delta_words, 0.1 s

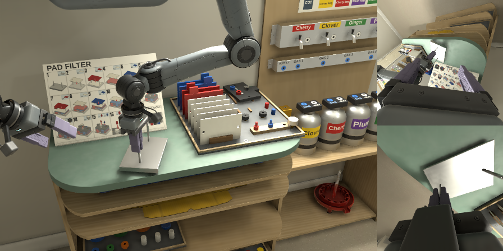R -177 652 963, 0 100 0, 31 0 95, 8. L -346 491 778, 49 73 47, -87 43 24, 94. Base. Camera 735, -1 51 86, 100 1 0

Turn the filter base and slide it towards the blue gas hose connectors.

R left 35 up 4 away 2 cw 10 close 8 L left 1 away 1 tipaway 0
